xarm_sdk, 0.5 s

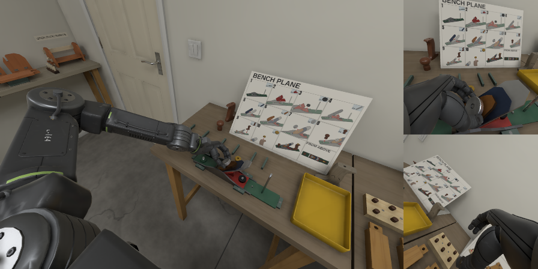R 432 -399 1041, 41 9 -91, 89 19 42, 52, tips 11 7 104, 18 72 105, 3 72 105, -8 31 50, -17 32 45. L 485 131 916, -9 -70 -71, -99 0 12, 28, tips 13 -19 104, 20 -60 105, 4 -59 105, -8 -35 47, -18 -35 43. Base. Camera 127 38 1376, 65 35 -67, 47 -88 0
right.set_servo_cartesian([431.8, -398.8, 1041.2, 155.2, -0.1, 101.9])
right.set_gripper_position(551)
right.move_thumb(10.5, 7.2, 104.2)
right.move_index(17.7, 72.1, 105.1)
right.move_middle(3.4, 71.9, 105.3)
right.move_ring(-8.1, 31.2, 50.1)
right.move_little(-17.3, 31.6, 45.3)
left.set_servo_cartesian([484.8, 130.7, 916.3, 170.3, -43.8, -83.4])
left.set_gripper_position(298)
left.move_thumb(12.8, -18.9, 104.3)
left.move_index(20.0, -60.1, 105.3)
left.move_middle(4.4, -59.3, 105.0)
left.move_ring(-8.5, -35.1, 47.0)
left.move_little(-18.2, -35.4, 43.0)
base.move(0.0, 0.0, 0.0)

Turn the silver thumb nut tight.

right.set_servo_cartesian([431.3, -398.6, 1041.5, 155.1, -0.1, 101.9])
right.set_gripper_position(545)
right.move_thumb(10.8, 7.4, 104.1)
right.move_ring(-8.3, 31.2, 49.7)
right.move_little(-16.1, 31.5, 45.6)
left.set_servo_cartesian([484.7, 130.6, 916.9, 170.2, -44.0, -83.2])
left.set_gripper_position(428)
left.move_thumb(12.5, -11.5, 104.5)
left.move_index(20.0, -66.7, 105.7)
left.move_middle(4.3, -66.9, 105.4)
left.move_ring(-8.7, -35.2, 49.0)
left.move_little(-18.3, -33.4, 45.0)
base.move(0.0, 0.1, 0.0)
